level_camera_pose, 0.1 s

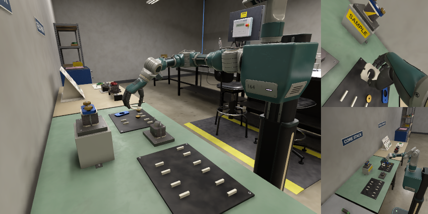R -145 273 891, -12 98 13, -85 -3 -52, 43, tips 14 18 124, 21 76 125, 4 77 125, -13 72 122, -28 72 109. Base. Camera 390, -1 31 95, 100 3 0
R464568473488598513415497448043t500500500i500500500m500500500r500500500l500500500 B500500500

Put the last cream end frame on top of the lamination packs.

R474567460495598517412504452028t501516497i500491499m500495499r500499500
